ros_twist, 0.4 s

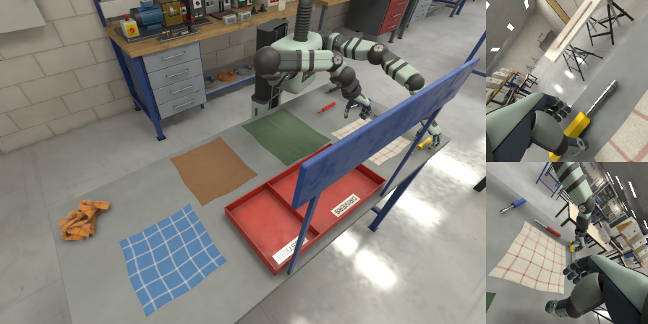R 435 -189 181, 0 0 -100, 71 70 0, 50, tips 12 8 105, 18 71 106, 3 70 105, -10 72 102. L 714 36 25, 5 -2 -100, -96 27 -5, 50, tips 13 -8 105, 18 -71 106, 3 -71 105, -10 -71 102. Base. Camera 610 -1109 770, -44 54 -72, 78 63 -1

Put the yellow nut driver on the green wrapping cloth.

right_twist: {linear: {x: 0.000, y: 0.000, z: 0.000}, angular: {x: 0.00, y: 0.00, z: 0.00}}
right_gripper: {position: 0.050}
right_thumb: {thumb_x: 0.000, thumb_y: 0.000, thumb_z: 0.000}
right_index: {index_x: 0.000, index_y: 0.000, index_z: 0.000}
right_middle: {middle_x: 0.000, middle_y: 0.000, middle_z: 0.000}
right_ring: {ring_x: 0.000, ring_y: 0.000, ring_z: 0.000}
left_twist: {linear: {x: -0.001, y: 0.000, z: -0.013}, angular: {x: 0.00, y: 0.00, z: 0.00}}
left_gripper: {position: 0.050}
left_thumb: {thumb_x: 0.000, thumb_y: 0.000, thumb_z: 0.000}
left_index: {index_x: 0.000, index_y: 0.000, index_z: 0.000}
left_middle: {middle_x: 0.000, middle_y: 0.000, middle_z: 0.000}
left_ring: {ring_x: 0.000, ring_y: 0.000, ring_z: 0.000}
cmd_vel: {linear: {x: 0.000, y: 0.000}, angular: {z: 0.000}}
